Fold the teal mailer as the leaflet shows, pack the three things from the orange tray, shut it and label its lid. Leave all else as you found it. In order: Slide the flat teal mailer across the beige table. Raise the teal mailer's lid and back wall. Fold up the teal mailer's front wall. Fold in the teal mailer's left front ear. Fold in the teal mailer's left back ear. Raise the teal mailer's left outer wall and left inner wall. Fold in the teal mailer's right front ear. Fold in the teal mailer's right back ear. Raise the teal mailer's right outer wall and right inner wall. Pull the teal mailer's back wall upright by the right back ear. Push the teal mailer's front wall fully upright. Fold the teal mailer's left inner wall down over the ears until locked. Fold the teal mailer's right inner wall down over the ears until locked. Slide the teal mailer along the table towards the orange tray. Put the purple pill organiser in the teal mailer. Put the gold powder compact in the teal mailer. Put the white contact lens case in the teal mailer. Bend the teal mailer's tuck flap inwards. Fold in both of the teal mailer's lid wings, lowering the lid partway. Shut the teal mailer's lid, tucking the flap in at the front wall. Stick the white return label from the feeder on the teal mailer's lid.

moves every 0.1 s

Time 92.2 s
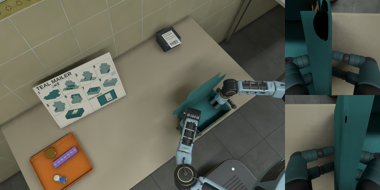C566 R606829381500600499419500441005t519498607i519518607m481518607r481498607e681768371 L556829344501600500419501441004t519505607i519484607m481484607r481504607e540759270

hold
hold
B502504500
B506510500
B510518500
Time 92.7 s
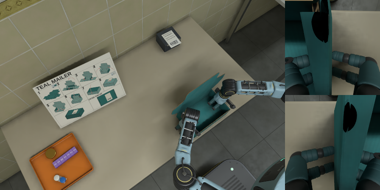C566 R603829381500600499419499441005t519498607i519518607m481518607r481498607e679768370 L553829344500600500419500441004t519505607i519484607m481484607r481504607e538759270

B513526500
B517533500
L500500499 B521539500
B524544500
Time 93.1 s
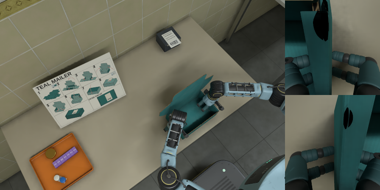C566 R588828379500600500419499441005t519498607i519518607m481518607r481498607e664768368 L539829342501600500419501441004t519505607i519484607m481484607r481504607e523759268

B526550500
B528554500
B530557500
B531560500
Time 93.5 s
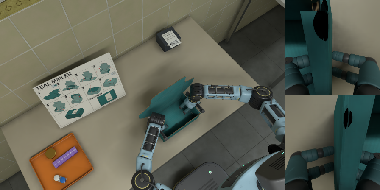C566 R559829375500600500419500441005t519498607i519518607m481518607r481498607e638768364 L509829337501600500419501441004t519505607i519484607m481484607r481504607e497759264

B532562500
B533562500
B533562500
B532561500
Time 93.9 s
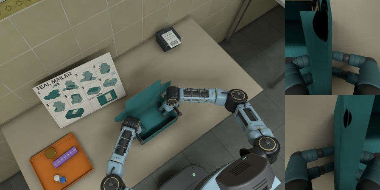C566 R529829370500600500419500441005t519498607i519518607m481518607r481498607e608768360 L479829333501600500419501441004t519505607i519484607m481484607r481504607e467759259

B531559500
B530555500
B528552500
B525547500
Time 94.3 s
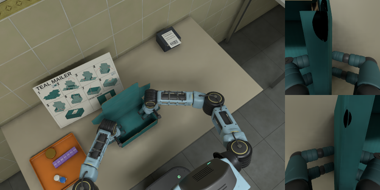C566 R502829366500600500419500441005t519498607i519518607m481518607r481498607e581768356 L452829329501600500419501441004t519505607i519484607m481484607r481504607e439759255

L503500500500500501500 B522542500
B519536500
B516530500
B512523500
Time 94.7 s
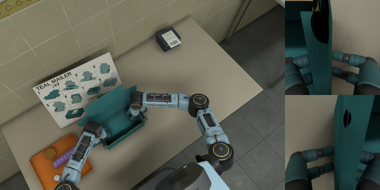C566 R486829364500600500419500441005t519498607i519518607m481518607r481498607e563768353 L437829327501600501419501441004t519505607i519484607m481484607r481504607e421759253

B508515500
B504507500
hold
hold
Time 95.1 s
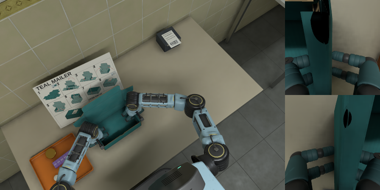C566 R482829363500600500419500441005t519498607i519519607m481519607r481498607e558768353 L432829326500600501419501441004t519505607i519484607m481484607r481504607e416759252

hold
R499500498t500502499i500497498m500496498r500503498 L502501500t500498499i500504498m500503499r500496498
R499501498t500501500i500499500m500499500r500501500 L501502500t500499500i500501500m500501500r500499500
R499503498t500498500i500502500m500502500r500498500 L501504501t500502500i500498500m500498500r500502500
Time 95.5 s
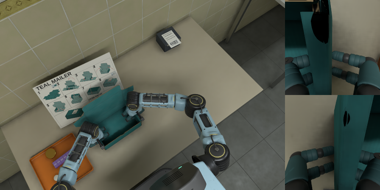C566 R482829363500600500419499441006t519497608i519519607m481519607r481497607e558768353 L432829326500600501419501441005t519505608i519483608m481483608r481505607e417759252

R499501498t500496500i500504500m500504500r500496500 L501502501t500504500i500496500m500496500r500504500
R499482497t500487500i500507503m500507503r500486500 L503481499t500513500i500492501m500492501r500514500
R501458495t500478500i500513509m500513509r500477501 L504456497t500519500i500489505m500490505r500520501
R503436493t500484500i500507505m500507505r500482501 L505434494t500515501i500493504m500493503r500516501
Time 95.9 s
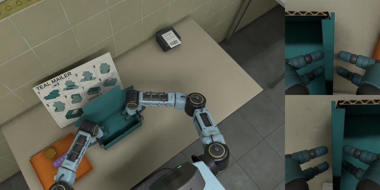C566 R482820363500600499419499441032t519480608i519528613m481528613r481481608e558766354 L433820326500600501419501441030t519521608i519475610m481475610r481520608e416757252

R508427493t500492501i500501501m500501501r500491501 L504427489t500507501i500498501m500498501r500508501
R520432502498500507500i500496497m500496497 L495439478i500502498m500502498e489473483
R534443514496499516500i500495496m500495496 L483456464
R551456526493499526500e585492499 L471474448500500501500
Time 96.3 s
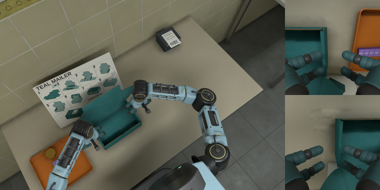C566 R489798365487599497420488441033t519476609i519525610m481525610r481476609e567759357 L430800317500600501419501441033t519524609i519475609m481475609r481524609e412747245

R561465533492500532500e599493487 L463484436
R555474530493500529500 L458488428500500501500
R541481522495500521500 L458490428500500501500
R520490511 L465492442500500501500
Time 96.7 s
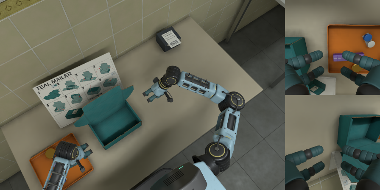C566 R507788374456589489429458443032t519476609i519524609m481524609r481476609e597757352 L416795293498600503419500441032t519524609i519475609m481476609r481524609e407745219

R505497503 L474495460
R499501500500500499500 L486497479
R499501499
hold
